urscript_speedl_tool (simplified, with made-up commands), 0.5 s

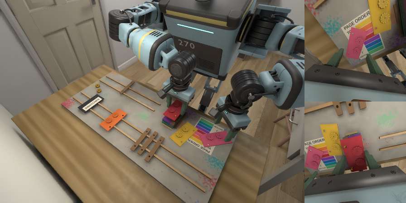R 90 481 429, -1 100 2, -80 -2 60, 54. L 253 491 327, -1 100 -1, -18 1 98, 69. Base. Camera 561, -1 72 70, 100 2 0

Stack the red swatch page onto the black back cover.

right: speedl(in_tool([0.001, -0.002, -0.004, -0.10, -0.02, 0.00]), a=5)
right: rq_move(140)
left: speedl(in_tool([0.000, 0.000, 0.000, 0.00, 0.00, 0.00]), a=5)
left: rq_move(94)
set_base([0.000, 0.000, 0.000])
